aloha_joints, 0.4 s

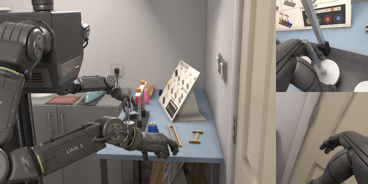R joints -9 41 -25 129 20 -41 38, 410 -111 1034, 21 42 -88, 92 22 32, 68, tips 12 -1 105, 20 80 105, 5 80 105, -8 34 55, -18 33 50. L joints -32 26 56 78 70 -51 -11, 208 633 918, 27 -28 -92, -65 -76 4, 49, tips 12 -8 104, 20 -68 105, 5 -71 105, -8 -36 47, -18 -35 43. Torso joints 915. Base. Camera 465 -953 1449, -13 96 -25, 99 13 -3
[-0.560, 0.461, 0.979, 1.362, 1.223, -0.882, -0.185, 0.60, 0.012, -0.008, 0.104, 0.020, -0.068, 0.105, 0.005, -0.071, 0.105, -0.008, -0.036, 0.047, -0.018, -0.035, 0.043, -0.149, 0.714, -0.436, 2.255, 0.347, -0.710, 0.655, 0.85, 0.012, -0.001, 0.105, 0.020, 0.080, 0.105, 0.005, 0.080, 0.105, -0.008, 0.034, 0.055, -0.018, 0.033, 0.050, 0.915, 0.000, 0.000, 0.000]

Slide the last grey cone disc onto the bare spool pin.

[-0.518, 0.461, 0.960, 1.273, 1.254, -0.853, -0.265, 0.42, 0.013, -0.015, 0.104, 0.019, -0.064, 0.105, 0.005, -0.068, 0.105, -0.008, -0.035, 0.047, -0.018, -0.035, 0.042, -0.149, 0.713, -0.437, 2.255, 0.346, -0.710, 0.654, 0.85, 0.012, -0.001, 0.105, 0.020, 0.080, 0.105, 0.005, 0.081, 0.105, -0.008, 0.034, 0.055, -0.017, 0.033, 0.050, 0.915, 0.000, 0.000, 0.000]
